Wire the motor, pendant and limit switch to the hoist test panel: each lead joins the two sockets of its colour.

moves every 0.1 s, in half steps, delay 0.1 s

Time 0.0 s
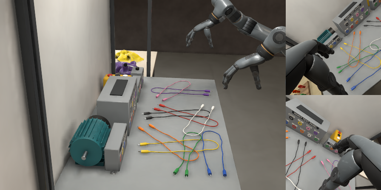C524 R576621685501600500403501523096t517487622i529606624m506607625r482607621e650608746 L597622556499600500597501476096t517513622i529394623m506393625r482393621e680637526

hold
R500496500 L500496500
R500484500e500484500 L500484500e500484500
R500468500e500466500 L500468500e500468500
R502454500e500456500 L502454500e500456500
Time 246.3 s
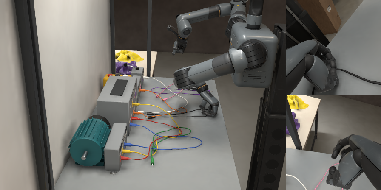C524 R552662776464593498539517591009t517528607i526565609m506544575r487540566e642587773 L591712666495599488420503560000t518464606i524451607m506456571r487459562e551638614

Lt503479488i499518486m500500497r500500497
Lt503478488i499519485m500500497
L500502498t503478487i499519484m500500497r500499498
L500490498m500500497r500499498
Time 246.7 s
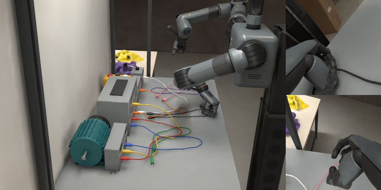C524 R552662776464593498539517591009t517528607i526565609m506544575r487540566e642587773 L591712666495599488420503560000t518464607i524452608m506456567r487459559e551638614

L500474498t503477486
L500456498506500503500t503479487i499518484m500499498r500499499
L498440498513500505500t502483491i499515488m500499498r500499499
L494418499519500508500t501487493i499512491m500499498r500499498
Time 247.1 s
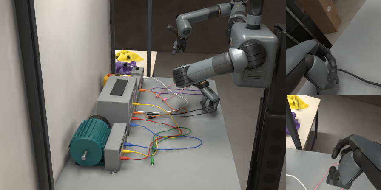C524 R552662776464593498539517591009t517528607i526565609m506544575r487540566e642587773 L591703666493599492420499560000t518463608i524451609m506456564r487458557e548634611

L490398499525500512500t500488494i499511492r500499499e474448458
L482390498525500514500t501487493i499512491e478446456
L474388498521500510500t501485492i499513490
L468386499515500507500t502483490i499515488m500500501
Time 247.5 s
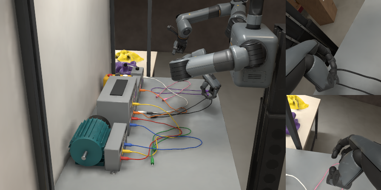C524 R552662776464593498539517591009t517528607i526565609m506544575r487540566e642587773 L587680667484598511421481558000t518463608i524451609m506455562r486457556e543622601

L462384500511500507500t502481489i499517486
L458384500511500505500t503479487i499519484
L458386500511500505500t503477485i498520482
L458386500511500505500
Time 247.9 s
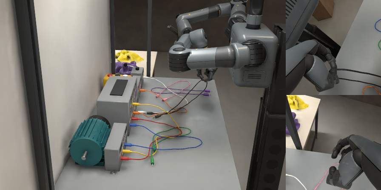C524 R552662776464593498539517591009t517528607i526565609m506544575r487540566e642587773 L578654667479596520422472556000t518463608i524451609m506455563r486457556e541609595

L456386500509500505500e502422480
L454386500509500505500e506418479
L456388500511500505500e512420477
L456388500511500505500e516422476
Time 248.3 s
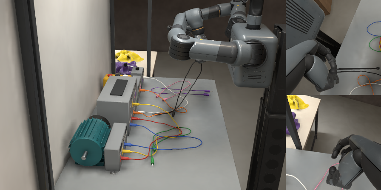C524 R552662776464593498539517591009t517528607i526565609m506544575r487540566e642587773 L569629667476593527423465554000t518463608i524451609m506455563r486457556e542592590

L458390500511500505500e520424480
L464408499509500505500e521436484
L470424501507500505500t503477485e517452490
L478444500504498504500e512470495
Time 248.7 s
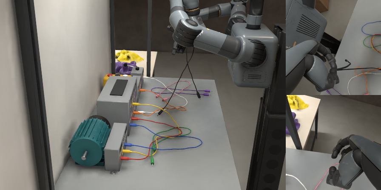C524 R552662776464593498539517591009t517528607i526565609m506544575r487540566e642587773 L561610667473591533425459552000t518463608i524451609m506455563r486457556e546581587

L484458500504498502500e512472495
L488472501e513472493
L492480501502500502500e512476495
L496488498
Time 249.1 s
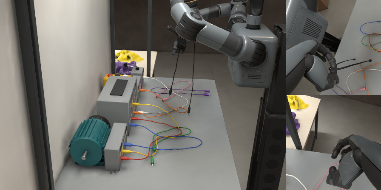C524 R552662776464593498539517591009t517528607i526565609m506544575r487540566e642587773 L558602667472589535425457550000t518463608i524451609m506455563r486457556e548574585

hold
Lt503478486i499519483
Lt502482490i499516487m500499499
Lt501487492i499512490m500499498r500499499
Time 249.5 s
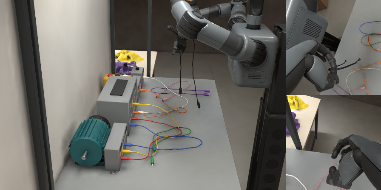C524 R552662776464593498539517591009t517528607i526565609m506544575r487540566e642587773 L558601667471589535425456550000t518463608i524451609m506455563r486457556e549573585

Lt500488493i499511491m500500499
Lt501488493r500500501
hold
Lm500500501
